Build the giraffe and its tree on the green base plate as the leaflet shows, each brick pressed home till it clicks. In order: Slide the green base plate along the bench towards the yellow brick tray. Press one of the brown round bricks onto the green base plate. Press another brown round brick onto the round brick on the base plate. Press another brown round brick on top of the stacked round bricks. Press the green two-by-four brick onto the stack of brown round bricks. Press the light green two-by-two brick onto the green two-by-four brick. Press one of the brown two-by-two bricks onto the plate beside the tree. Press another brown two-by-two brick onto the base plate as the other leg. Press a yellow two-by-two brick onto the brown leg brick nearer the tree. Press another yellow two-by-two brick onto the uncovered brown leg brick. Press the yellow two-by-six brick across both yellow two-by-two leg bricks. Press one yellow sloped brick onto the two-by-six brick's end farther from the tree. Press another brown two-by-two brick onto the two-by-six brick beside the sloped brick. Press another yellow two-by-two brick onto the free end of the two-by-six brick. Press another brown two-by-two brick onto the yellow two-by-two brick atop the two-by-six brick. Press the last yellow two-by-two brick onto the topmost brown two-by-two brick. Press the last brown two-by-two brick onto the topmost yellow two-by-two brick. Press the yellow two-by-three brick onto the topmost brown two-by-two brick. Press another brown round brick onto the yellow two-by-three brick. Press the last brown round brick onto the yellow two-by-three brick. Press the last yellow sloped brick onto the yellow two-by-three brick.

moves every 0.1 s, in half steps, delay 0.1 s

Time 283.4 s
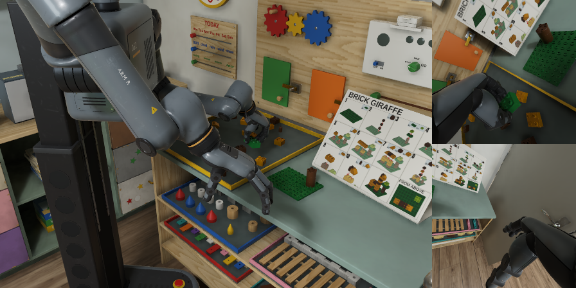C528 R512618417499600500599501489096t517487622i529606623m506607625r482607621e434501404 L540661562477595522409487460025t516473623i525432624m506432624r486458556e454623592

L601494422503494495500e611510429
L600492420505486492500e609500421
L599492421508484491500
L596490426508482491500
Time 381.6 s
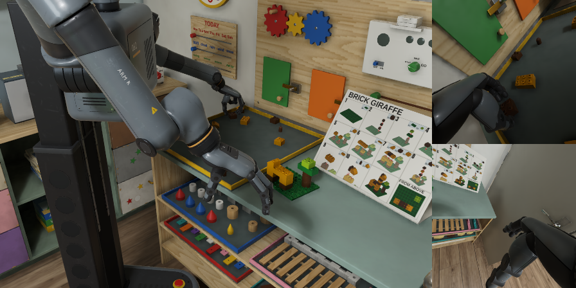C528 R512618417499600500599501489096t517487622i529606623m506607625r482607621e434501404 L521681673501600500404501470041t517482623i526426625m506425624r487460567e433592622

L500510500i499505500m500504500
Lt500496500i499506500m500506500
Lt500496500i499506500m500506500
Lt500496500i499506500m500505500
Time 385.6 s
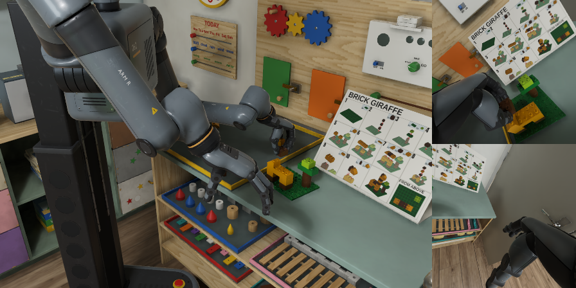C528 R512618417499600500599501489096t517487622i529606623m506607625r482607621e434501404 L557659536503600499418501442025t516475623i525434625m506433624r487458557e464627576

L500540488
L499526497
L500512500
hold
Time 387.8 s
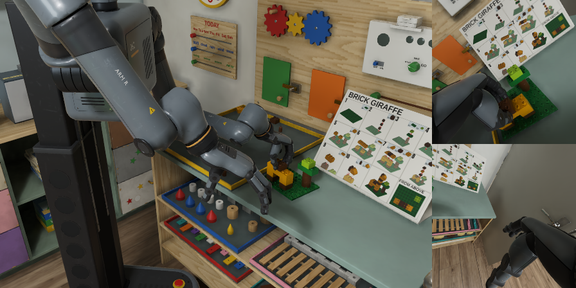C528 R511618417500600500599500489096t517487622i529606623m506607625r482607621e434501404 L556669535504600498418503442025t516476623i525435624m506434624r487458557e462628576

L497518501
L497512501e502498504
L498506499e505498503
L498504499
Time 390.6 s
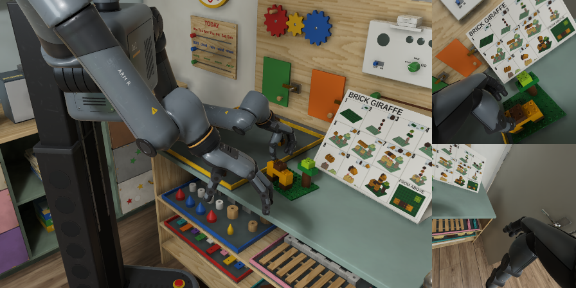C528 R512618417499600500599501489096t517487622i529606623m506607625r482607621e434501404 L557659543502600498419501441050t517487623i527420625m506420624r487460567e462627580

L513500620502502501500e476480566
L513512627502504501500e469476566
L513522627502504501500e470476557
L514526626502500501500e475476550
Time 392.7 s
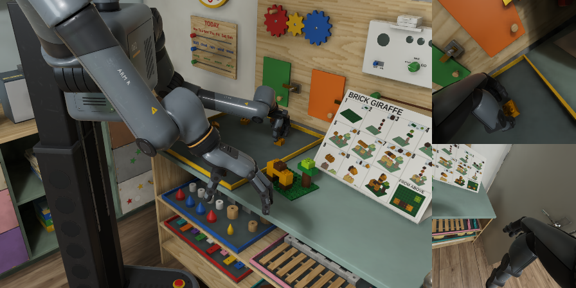C528 R512618417499600500599501489096t517487622i529606623m506607625r482607621e434501404 L566680607501600500438501422042t517483623i526425625m506425624r487460567e460620595

L500520500t500496500i499506500m500505500
L500512500i499506500
Lt500496500i499506500m500505500
Lt500496500i499506500m500505500
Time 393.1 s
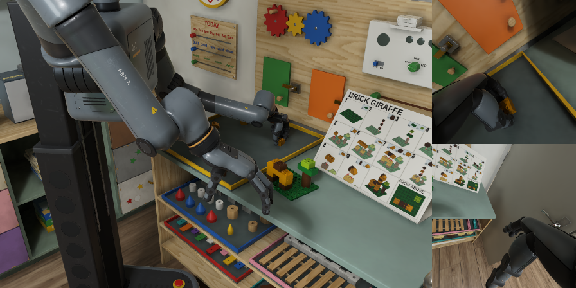C528 R512618417499600500599501489096t517487622i529606623m506607625r482607621e434501404 L566683607501600500438501422032t517479624i525432625m506430624r487460567e461621595

Lt500496500i499506500
Lt500501500i500501499m500505500
L500500500t501485497i499509498m500506498r500500499
Lt503469490i499516495m500512495r500500497
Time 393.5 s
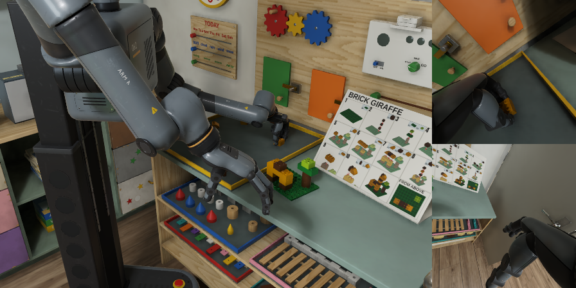C528 R512618417499600500599501489096t517487622i529606623m506607625r482607621e434501404 L566683607501600500438501422028t517479624i525434625m506434625r487460567e461621595

Lt505457482i498521492m500517492
Li498521492m500517492r500500497
Lt505458482i498523491m500519491r500500497
Lr500500497
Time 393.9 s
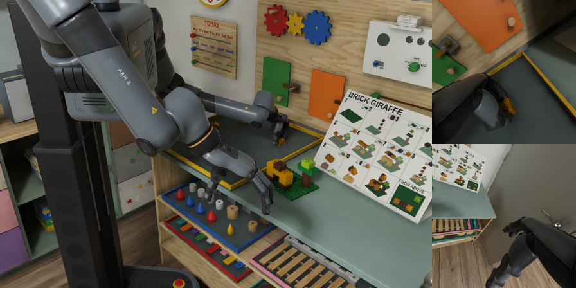C528 R512618417499600500599501489096t517487622i529606623m506607625r482607621e434501404 L566683607501600500438501422025t516476623i525435625m506434624r487460563e461621595

Lr500500497
hold
L500498500t507459482r500500497
L500486500
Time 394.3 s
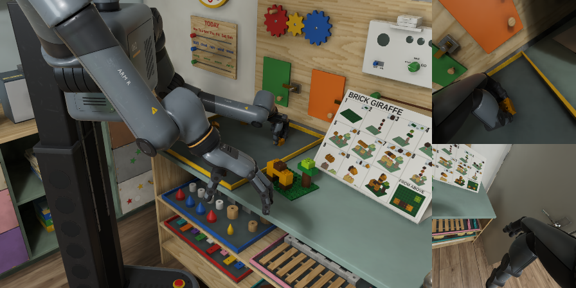C528 R512618417499600500599501489096t517487622i529606623m506607625r482607621e434501404 L566683607501600500438501422025t516476623i525435625m506434624r487460560e461621594

L500468500
L498448489500502500500r500499499
L497434472500504500500e494492513
L497432438500508500500e498498503
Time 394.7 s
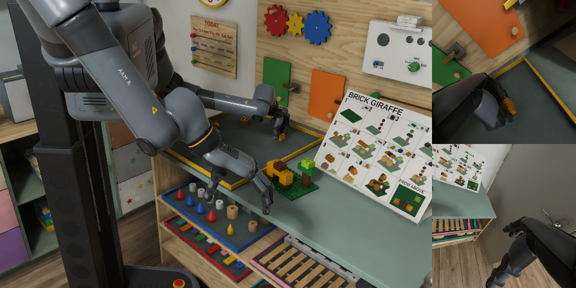C528 R512618417499600500599501489096t517487622i529606623m506607625r482607621e434501404 L566673604501600500437501423025t516476623i525435625m506434624r487459558e459620596

L494440406500510500500r500499499e502506489
L493454386500512500500
L492462376500512500500
L493468371499512502500
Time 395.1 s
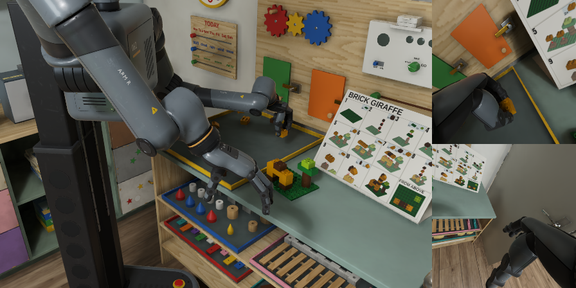C528 R512618417499600500599501489096t517487622i529606623m506607625r482607621e434501404 L564662582502600501431502428025t516476623i525435625m506434624r487458557e460622592

L493474371499512502500e524514459
L494478370500512500500e527512458
L491482370498512499500e529512452
L491488375498510499500e528512449
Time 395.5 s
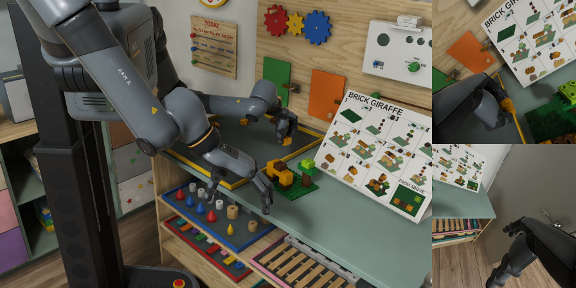C528 R512618417499600500599501489096t517487622i529606623m506607625r482607621e434501404 L563657554502600500425502434025t516476623i525435625m506434624r487458557e466625582

L491494382500512500500e527508448
L493504397500510500500e523506453
L493514415498508499500e515504462
L495528445497506501500
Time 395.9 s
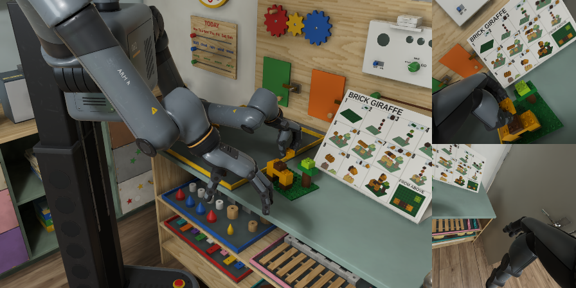C528 R512618417499600500599501489096t517487622i529606623m506607625r482607621e434501404 L561658531503600500420502440025t516476623i525435625m506434624r487458557e471626572

L498538470499504502500
L498536489500502500500
L499524497
L499512502
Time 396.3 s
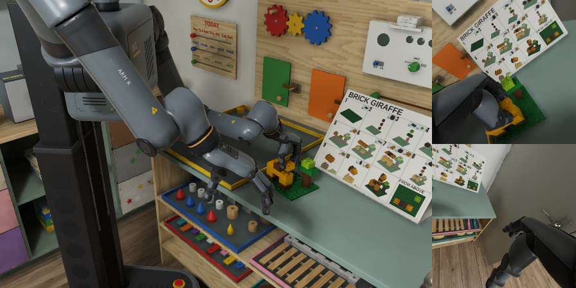C528 R512618417499600500599501489096t517487622i529606623m506607625r482607621e434501404 L561664527502600500419502441025t516476623i525435625m506434624r487458557e470627570

L499504502
hold
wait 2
L498502506
L498504511
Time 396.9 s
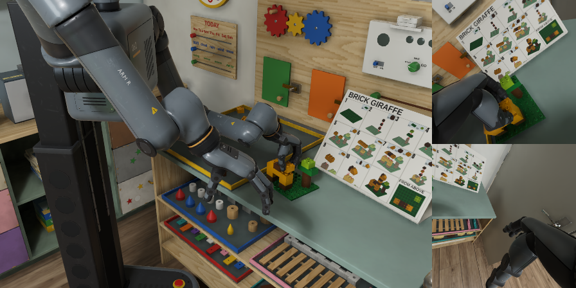C528 R512618417499600500599501489096t517487622i529606623m506607625r482607621e434501404 L560665528502600500419502441025t516476623i525435625m506434624r487458557e470627571

L497506508
L499508502
L500512500
L500512500
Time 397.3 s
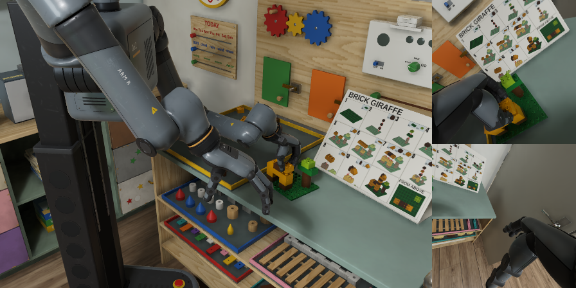C528 R512618417499600500599501489096t517487622i529606623m506607625r482607621e434501404 L560667529502600500419502441025t516476623i525435625m506434624r487458557e469627571

L500514500
L500516500
L497520501
L497526501
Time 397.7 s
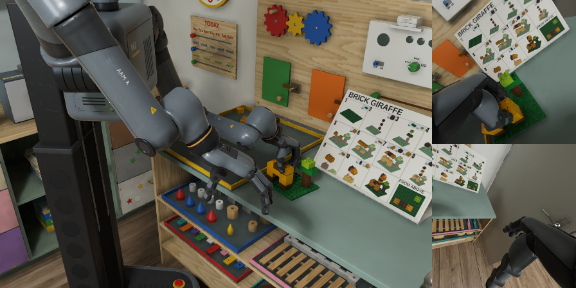C528 R512618417500600500599501489096t517487622i529606623m506607625r482607621e434501404 L560669529503600500419502441025t516476623i525435625m506434624r487458557e469627571

L497528501
L497534501
L497534501
hold
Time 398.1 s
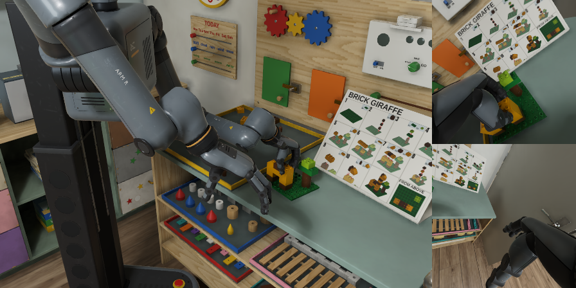C528 R511618417500600500599500489096t517487622i529606623m506607625r482607621e434501404 L560669529504600500419503441025t516476623i525435625m506434624r487458557e468627571

L497526501
L497518501
L497512501
L498506499
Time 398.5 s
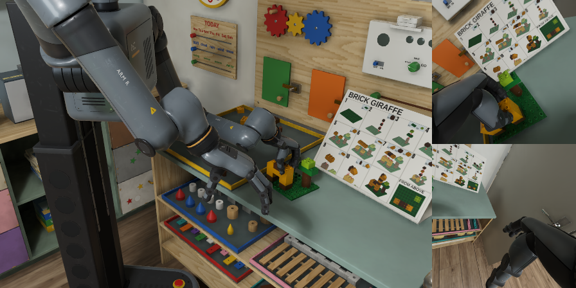C528 R512618417499600500599501489096t517487622i529606623m506607625r482607621e434501404 L560669529503600500419503441025t516476623i525435625m506434624r487458557e468627571

L498506499
hold
hold
L498502499t502478494i499512497m500510497r500499500
L500498500t500501500i500501500m500501500r500500501
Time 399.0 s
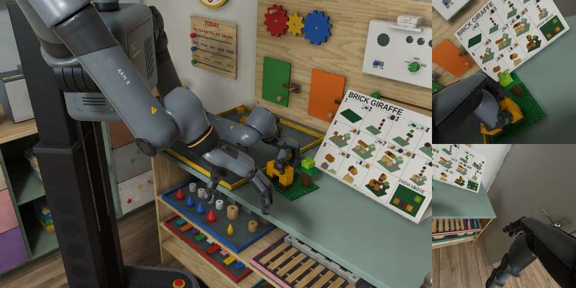C528 R512618417499600500599501489096t517487622i529606623m506607625r482607621e434501404 L560669529503600500419502441025t516476623i525435625m506434624r487458557e468627571

L500498500i500499500m500499500r500501500
Lt500501500i500498500m500498500r500501500
L497498498t500500499i500498500
Lt500501500i500497500m500497500
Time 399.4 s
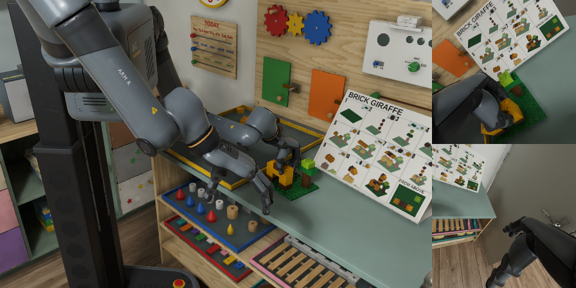C528 R512618417499600500599501489096t517487622i529606623m506607625r482607621e434501404 L560668528502600500419502441031t516479623i525433625m506432624r487459557e468627571

L498500499t501506500i501490500m500491500r500500503
Li501491499m500490500r500501505
Lt501503500m500494500r500500507
Lr500501506
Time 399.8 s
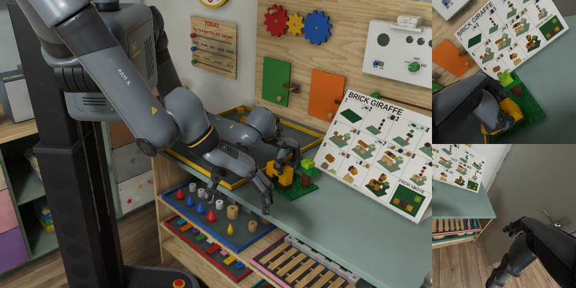C528 R512618417499600500599501489096t517487622i529606623m506607625r482607621e434501404 L560668528502600500419502441045t517484623i526424624m506423624r487459562e468627571

L500498500t500501500i500498500m500499500r500500505
L500484500t500503500i500497500m500497500e506498506
L500462500e507496507
L498430503500504500500e509496508
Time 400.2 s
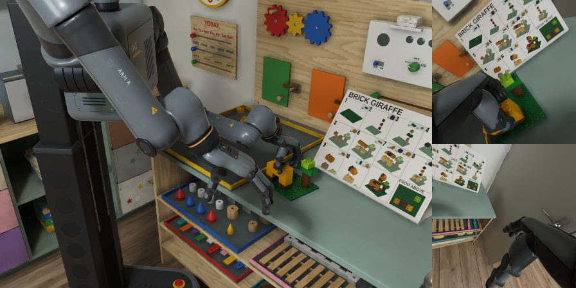C528 R512618417499600500599501489096t517487622i529606623m506607625r482607621e434501404 L560665528502600500419502441049t517486623i526421624m506420624r487460566e469627572

L497402508500510500500e511494512
L495394523500524500500e507490533
L491402539502540501500
L489430550502550501500
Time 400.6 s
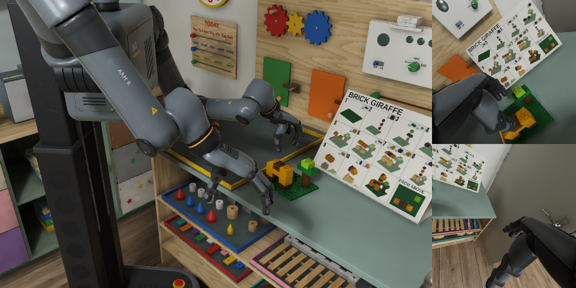C528 R512618417499600500599501489096t517487622i529606623m506607625r482607621e434501404 L558644533502600499410502456050t517487623i527420624m506420624r487459566e470625579

L488458552502554501500
L483482556502558501500
L477496557502560501500
L467514562502564501500
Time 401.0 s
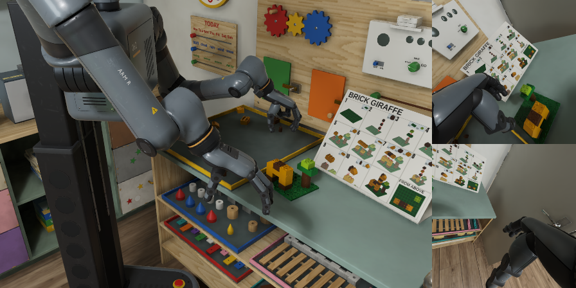C528 R512618417499600500599501489096t517487622i529606623m506607625r482607621e434501404 L555638545501600500400501498050t517487623i527420624m506420624r487459566e461620596

L455528566500566500500
L441546569500566500500
L429562569500566500500
L422570561502566501500
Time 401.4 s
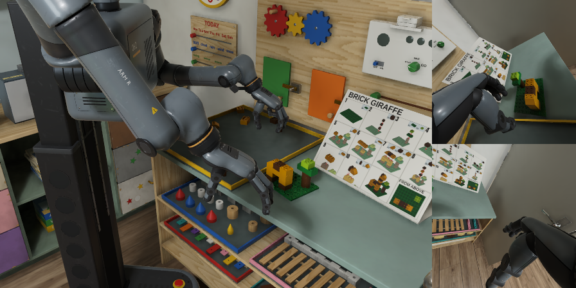C528 R512618417499600500599501489096t517487622i529606623m506607625r482607621e434501404 L543647559501600500411501546050t517487623i527420624m506420624r487459566e443606614

L418570552502566501500
L414564540502566501500
L415560528499564502500
L420558520499558502500
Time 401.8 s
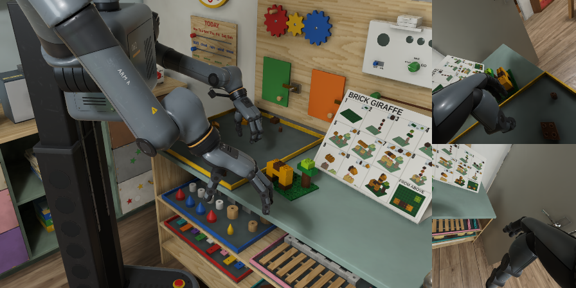C528 R512618417499600500599501489096t517487622i529606623m506607625r482607621e434501404 L525661568501600500443500582050t517487623i527420624m506420624r487459566e436587625

L430556512501550503500
L448554507501538503500
L466550504500526500500
L482540502500514500500
